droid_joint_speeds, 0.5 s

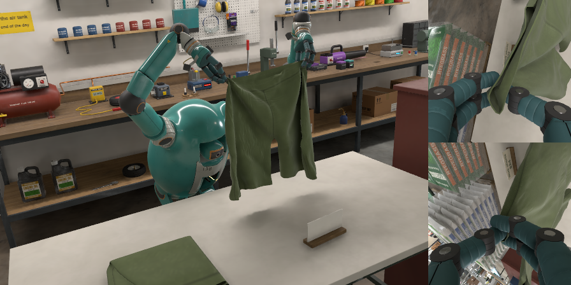R joints 158 78 -62 95 103 -102 -103, 453 -186 534, 69 22 -69, -71 37 -59, 0, tips 0 -1 142, 12 -1 143, -12 8 147. L joints 142 64 -51 64 -71 96 -148, 559 144 531, 44 -57 -69, -80 9 -59, 0, tips 0 4 141, 12 -8 144, -12 -7 144. Torso joints 389. Base. Camera 1454 -1133 781, -71 62 -33, 68 73 -8

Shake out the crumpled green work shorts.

[0.00, 0.00, 0.00, 0.00, 0.00, 0.00, 0.00, 1.00, 0.000, 0.000, 0.000, 0.000, 0.000, 0.000, 0.000, 0.000, 0.000, 0.00, 0.00, 0.00, 0.00, 0.00, 0.00, 0.00, 1.00, 0.000, 0.000, 0.000, 0.000, 0.000, 0.000, 0.000, 0.000, 0.000, 0.000, 0.000, 0.000, 0.000]
